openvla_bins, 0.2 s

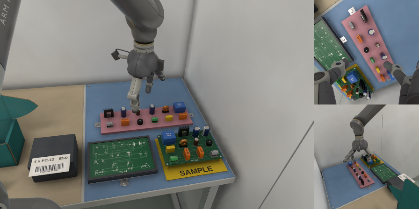R -50 -26 821, -6 78 63, 34 -57 74, 88, tips 0 -57 176, 30 125 157, 0 55 178, -30 125 157. Base. Camera 633, 6 -78 -63

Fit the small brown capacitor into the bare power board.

127 126 130 128 131 130 111 128 136 128 128 128 128 128 120 128 128 128 128 128 128 128
